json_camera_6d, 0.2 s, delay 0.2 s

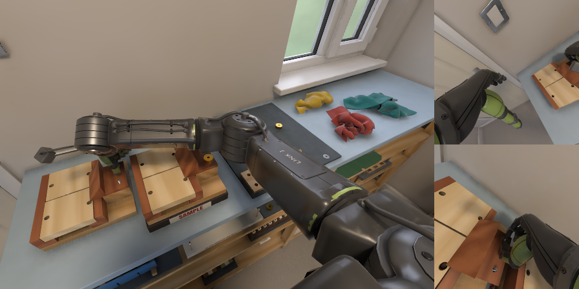R -294 65 584, 2 73 68, -44 -61 66, 6, tips 18 31 107, 18 61 108, 6 44 67, -10 41 60, -22 40 54. L -499 23 265, 0 73 69, 45 61 -65, 96, tips 15 12 123, 21 -106 124, 4 -106 125, -13 -107 122, -28 -104 102. Base. Camera 518, 0 -73 -69
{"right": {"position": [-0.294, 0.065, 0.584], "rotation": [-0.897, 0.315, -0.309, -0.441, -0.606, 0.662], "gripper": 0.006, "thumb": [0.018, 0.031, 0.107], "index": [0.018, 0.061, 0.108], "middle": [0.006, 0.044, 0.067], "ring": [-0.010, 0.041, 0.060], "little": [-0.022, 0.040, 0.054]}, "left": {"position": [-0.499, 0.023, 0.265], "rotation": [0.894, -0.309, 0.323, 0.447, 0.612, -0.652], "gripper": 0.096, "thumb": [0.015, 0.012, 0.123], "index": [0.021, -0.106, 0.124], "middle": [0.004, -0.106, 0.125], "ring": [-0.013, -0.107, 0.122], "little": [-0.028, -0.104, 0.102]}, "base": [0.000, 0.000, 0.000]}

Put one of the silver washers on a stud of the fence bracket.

{"right": {"position": [-0.294, 0.065, 0.584], "rotation": [-0.897, 0.315, -0.309, -0.441, -0.607, 0.662], "gripper": 0.012, "thumb": [0.018, 0.026, 0.108], "index": [0.018, 0.066, 0.108], "middle": [0.006, 0.044, 0.067], "ring": [-0.010, 0.041, 0.059], "little": [-0.021, 0.040, 0.054]}, "left": {"position": [-0.499, 0.023, 0.265], "rotation": [0.894, -0.309, 0.323, 0.447, 0.612, -0.652], "gripper": 0.096, "thumb": [0.015, 0.011, 0.123], "index": [0.021, -0.106, 0.124], "middle": [0.004, -0.106, 0.125], "ring": [-0.013, -0.107, 0.122], "little": [-0.028, -0.104, 0.102]}, "base": [0.000, 0.000, 0.000]}
